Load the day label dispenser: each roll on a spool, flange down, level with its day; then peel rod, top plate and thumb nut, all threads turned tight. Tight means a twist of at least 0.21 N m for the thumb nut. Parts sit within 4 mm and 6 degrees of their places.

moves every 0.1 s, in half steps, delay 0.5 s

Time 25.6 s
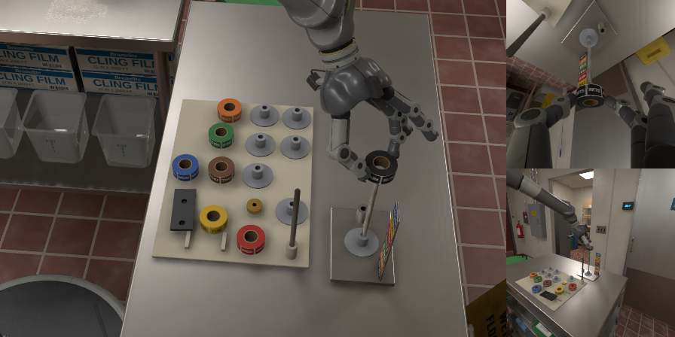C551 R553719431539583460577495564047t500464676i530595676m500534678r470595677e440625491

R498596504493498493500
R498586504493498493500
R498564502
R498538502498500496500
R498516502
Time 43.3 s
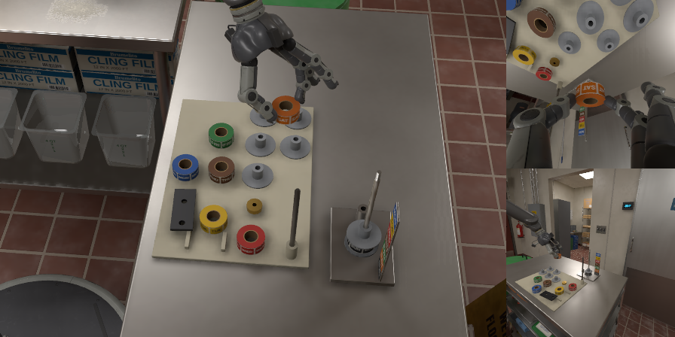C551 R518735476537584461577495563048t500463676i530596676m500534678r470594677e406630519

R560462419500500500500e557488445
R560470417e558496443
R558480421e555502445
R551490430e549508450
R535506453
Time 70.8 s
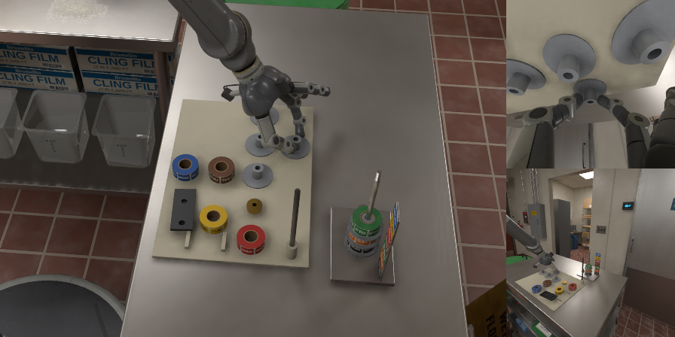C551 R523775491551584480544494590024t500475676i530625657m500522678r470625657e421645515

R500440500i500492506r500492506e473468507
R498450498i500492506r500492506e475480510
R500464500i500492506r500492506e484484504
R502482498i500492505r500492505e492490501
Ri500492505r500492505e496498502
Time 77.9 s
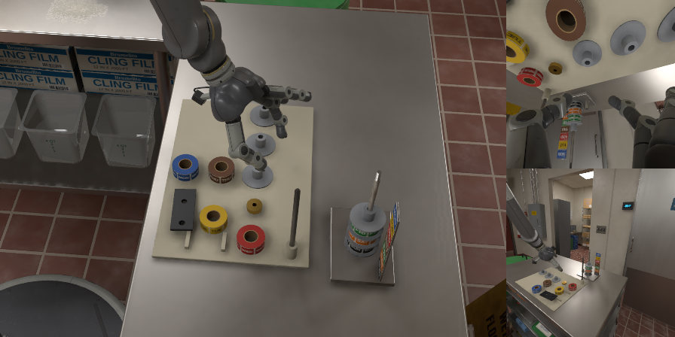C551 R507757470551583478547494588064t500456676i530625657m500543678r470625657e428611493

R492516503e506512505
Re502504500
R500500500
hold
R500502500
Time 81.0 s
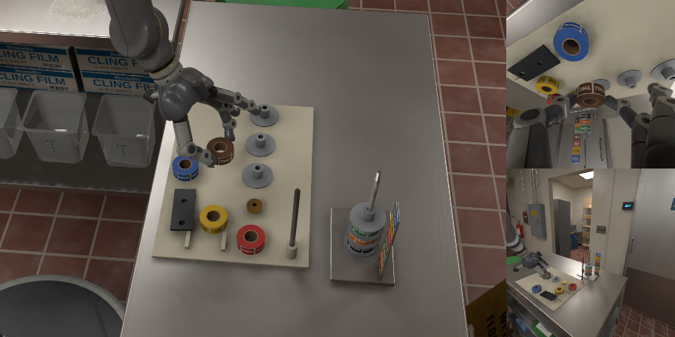C551 R484761472549584477550495587049t500463676i530604672m500535678r470604672e424607494

R573436455
R573436455498500500500
R573434453
R573434455
R573436453e509514507
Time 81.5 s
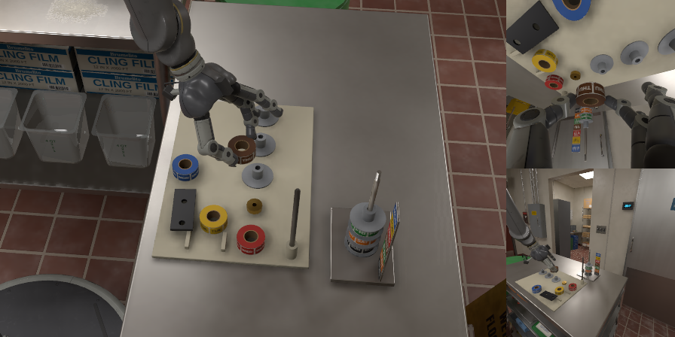C551 R497749464549584477550495587049t500463676i530596676m500535678r470596676e423601489

R573438451e518514498
R575440451e527512489
R577448449e538516480
R581458447e547522472
R581472447e553528467
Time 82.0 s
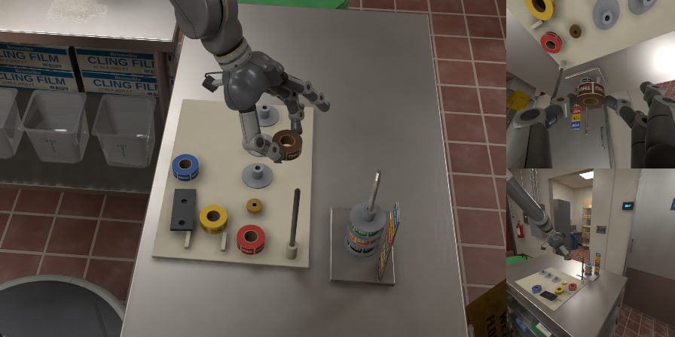C551 R518731452549584477549496587049t500463676i530595677m500535678r470595677e420602493

R575484451e554530465
R556500463e545526470
R534514477500498498500e532522479
R515528491e519516488
R502542500498500496500
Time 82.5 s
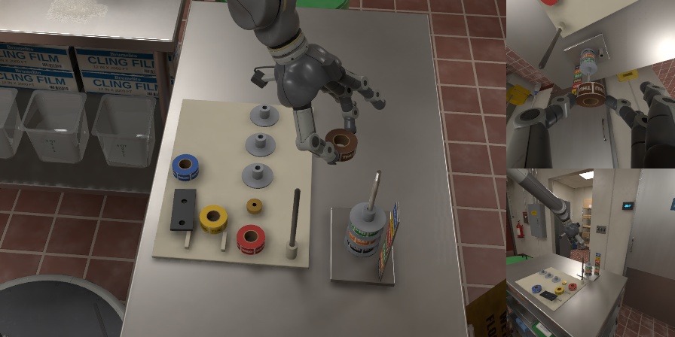C551 R537717440548584476550496587049t500463676i530595677m500535678r470595677e429607489

R498562502495500491500
R494584503493500487500
R492588503493500485500
R494582501493500487500
R494564501493500489500
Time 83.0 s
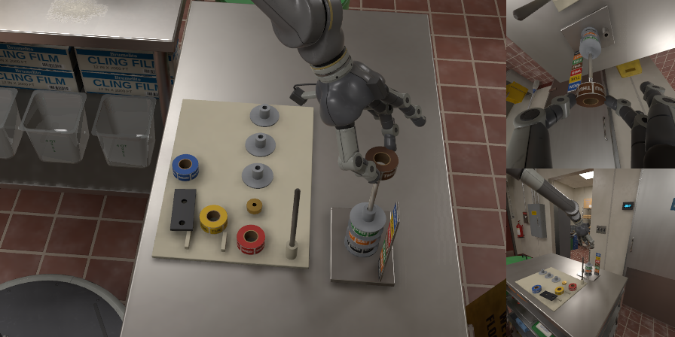C551 R553717430548584476549496587049t500463676i530595677m500535678r470595677e440615483

R496546504495498491500
R498522504
hold
hold
hold
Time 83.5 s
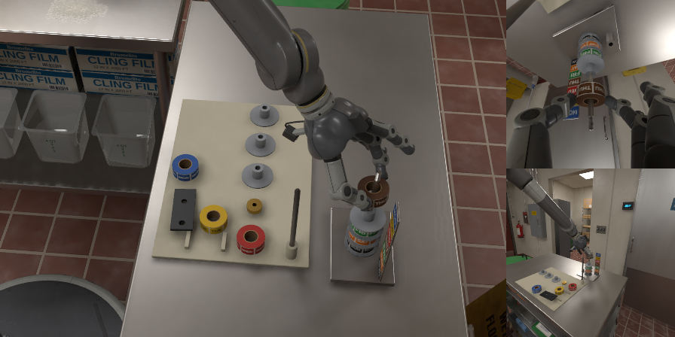C551 R553737430556578472549496587049t500463676i530595677m500535678r470595677e446619478

hold
R500502500
R500506502
R500506502502500500500
R500506500
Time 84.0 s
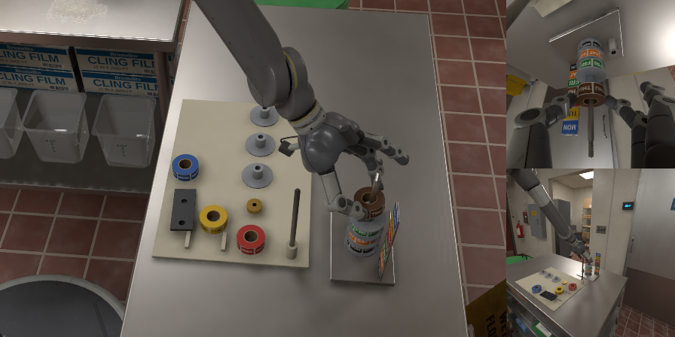C551 R552745430560575470548496587049t500463676i530595677m500535678r470595677e449618470

R502504496502500502500
R504504498502500504500
R502508496503502508500
R502506496507502513500e494544560
R506502501507498513500e495544550
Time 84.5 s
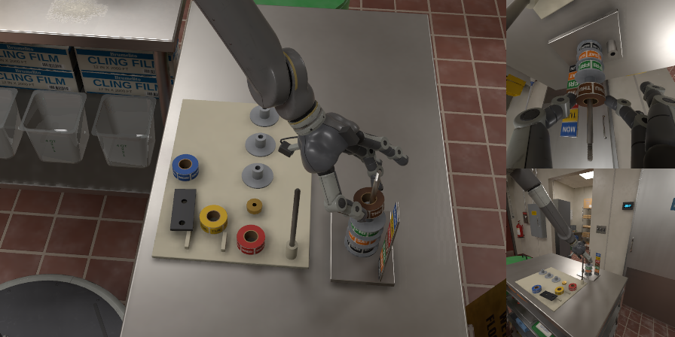C551 R552746431559575471548496587049t500463676i530595677m500535678r470595677e450618469

R506504501507498511500
R502510498505500509500
R502510498503500506500
R500510500
R500508500
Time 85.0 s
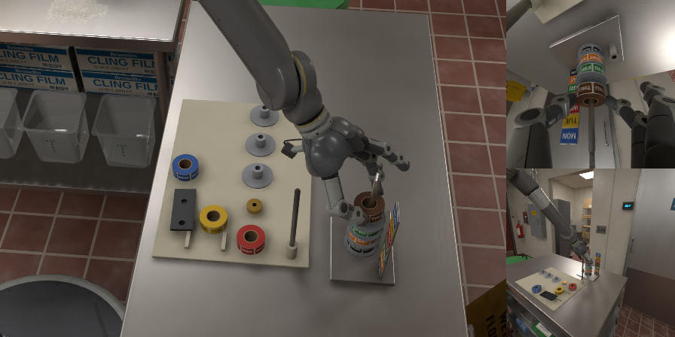C551 R552748430555579472549496587049t500463676i530595677m500535678r470595677e449625477

R498510500
R500512498t500508498m500488497
Rt500504499m500494499
R500500500t500499500m500501500
Rt500498500m500502500
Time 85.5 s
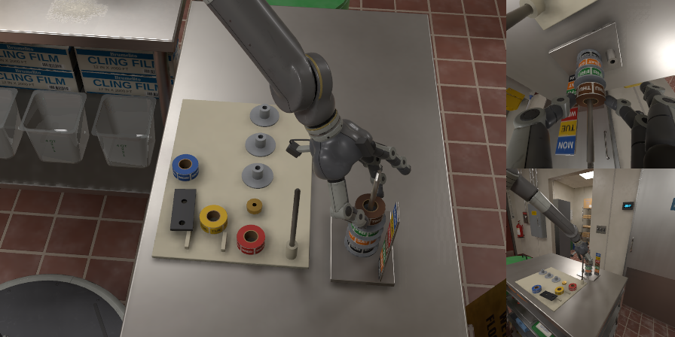C551 R553750430548584477549496587049t500463676i530595677m500535678r470595677e450631480

Rt500497500m500503500
Rt500496500m500503500
Rt500496500i500511494m500504500r500511494
Ri500517491m500503500r500517491
R498498500i500517490r500517490
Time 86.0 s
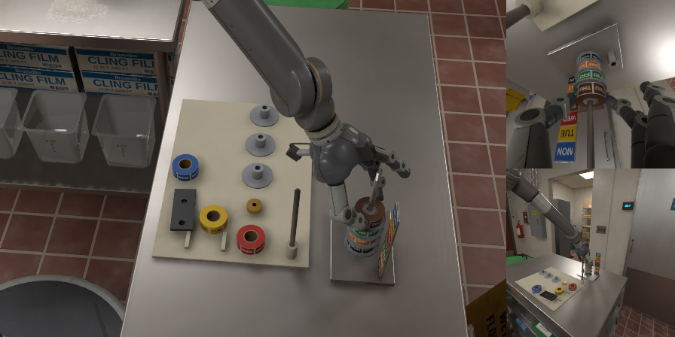C551 R554752430548584477549496587049t500463676i530595677m500535678r470595677e451632479

R481492512i500516489r500516489e487486515
R457484530t500499500i500514490r500514490
R445484555i500511491r500511491
R446492577t500501500i500507494m500498500r500507494
R469504593500498500500t500510500m500490500
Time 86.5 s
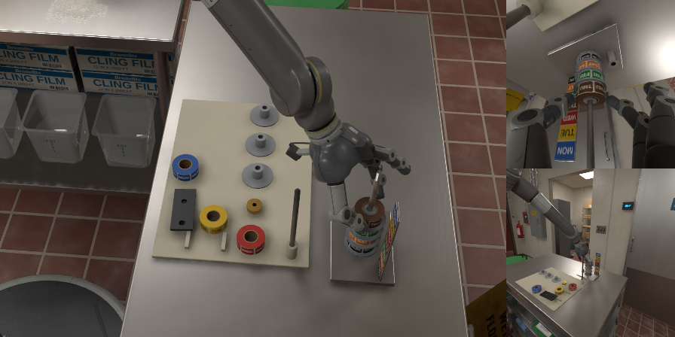C551 R553752430548584477549496587058t500459676i530599674m500540678r470599674e451631479

R492512604t500512500m500488500e454544586
R500516604500496500500t500503500m500498500e451564592
R500516608t500503500i500499501m500495499r500499501e450558578
R490514606500496500500t500504500i500501500m500497500r500501500e450548566
R478514600500496500500t500503500i500500501m500494499r500500501
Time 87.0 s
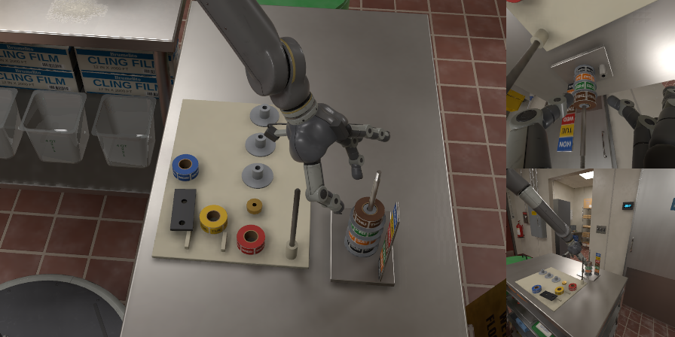C551 R542749441549584477549495587060t500457676i530623659m500540678r470623659e443624486

R465514597500496498500t500506499i500495505m500491498r500495505
R453512596500496498500t500499500i500499500m500501500r500499500
R442510587500494500500t500503500m500497500e429516548
R432510578t500499500i500504496m500502501r500504496e424510543
R425512573500496500500t500503499i500504497m500495499r500504497e420506539
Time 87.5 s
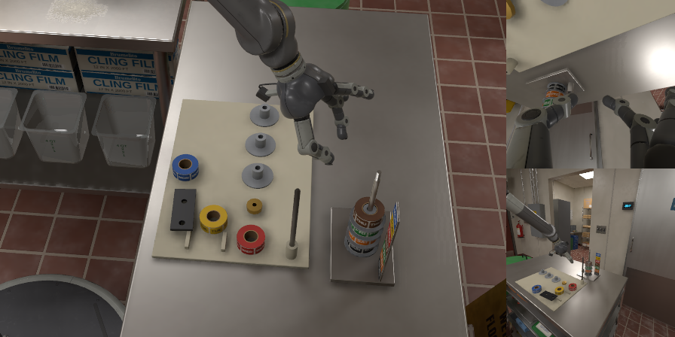C551 R540753471549584479546495589042t500466676i530624657m500531678r470624657e429637508

R423512571500496498500t500500501i500503497m500502501r500503497e416508536
R429520566t500500501i500505496r500505496
R440534557500498500500
R462538541
R482534522
